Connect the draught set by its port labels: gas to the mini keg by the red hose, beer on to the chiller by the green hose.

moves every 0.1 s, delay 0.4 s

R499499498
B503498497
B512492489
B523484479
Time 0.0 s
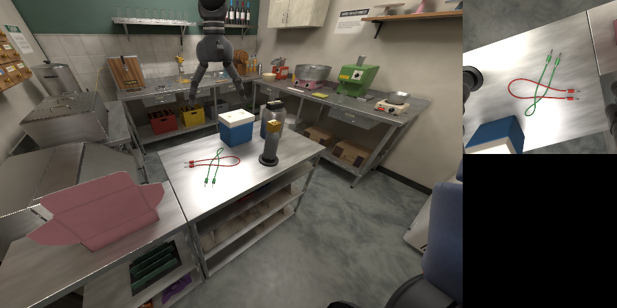C537 R487543392499600500402499481152t500408677i515590678m485590678e580445327

B533476469
R502501503 B540471463
B543469460
B542469460
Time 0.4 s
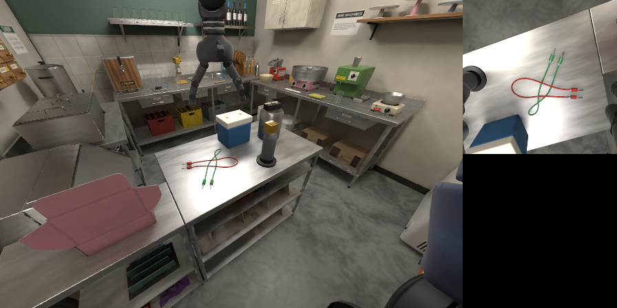C536 R487542392500600501402500481152t500408677i515590678m485590678e579446328

B538472463
B531477470
B522485480
B510493491
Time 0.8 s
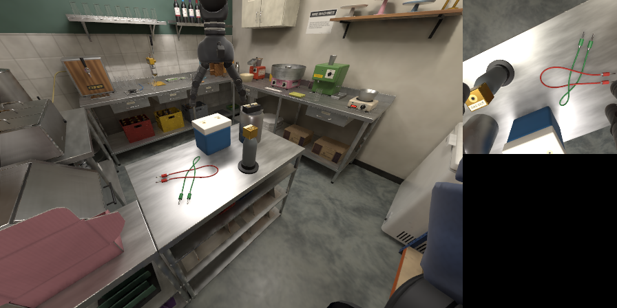C537 R487544392499600500402499481152t500408677i515590678m485590678e577446325

hold
hold
hold
hold
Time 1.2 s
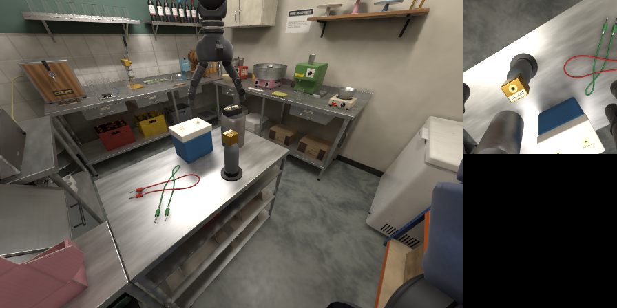C537 R486543391499600500402499481152t500408677i515590678m485590678e579445325

hold
hold
hold
hold
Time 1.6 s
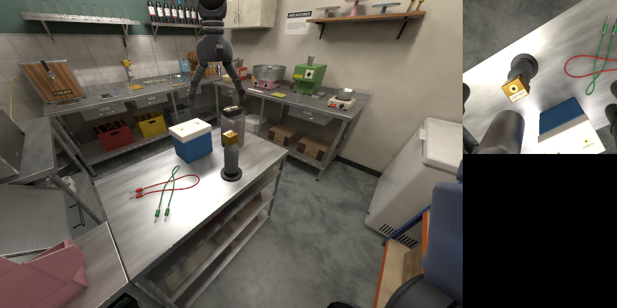C537 R487543392499600500402499481152t500408677i515590678m485590678e580446327

hold
hold
R499501499
R499506499e500509502
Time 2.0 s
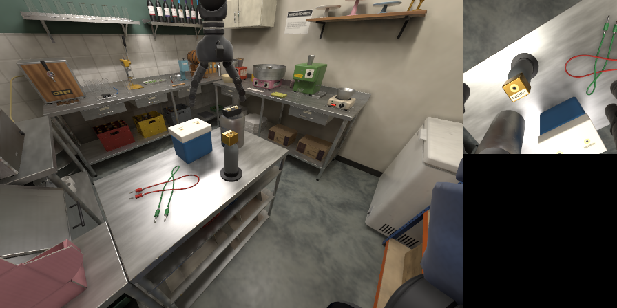C537 R487543391499600500402499481152t500408677i515590678m485590678e580446327

R499513498e500516501
R499520498e500523502
R499524498e501525504
R499526499e501526505
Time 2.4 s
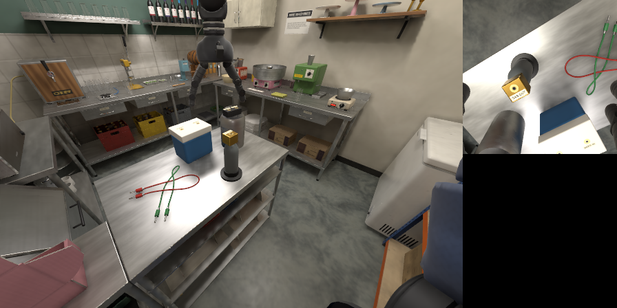C537 R487543392499600500402499481152t500408677i515590678m485590678e580446327

R499523499e501524503
R499519499e500523502
R499519498e500523502
R499520498e500523502
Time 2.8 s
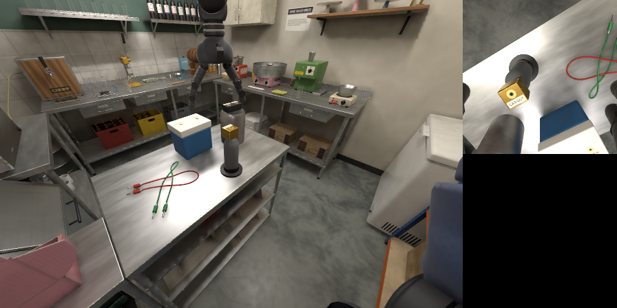C537 R487544391499600500402499481152t500408677i515590678m485590678e580445327

R499519498e500522501
R499519499e500522501
R499518499e500522501
R499514499e499520499
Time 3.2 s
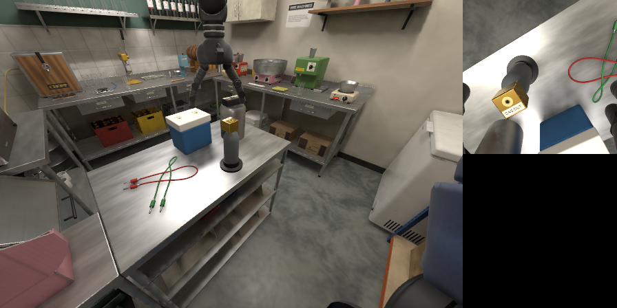C537 R487545391499600500402499481152t500408677i515590678m485590678e580445328

Re499512499
R499500498
hold
hold
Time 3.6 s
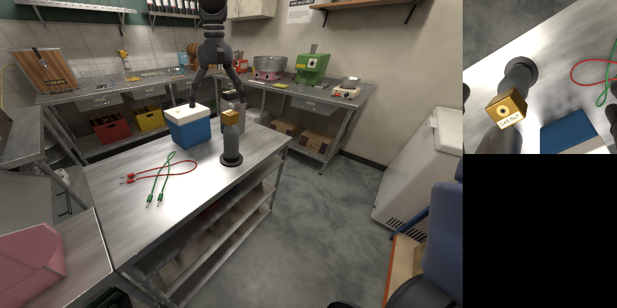C537 R487544392499600500402499481152t500408677i515590678m485590678e580445328

hold
hold
hold
hold
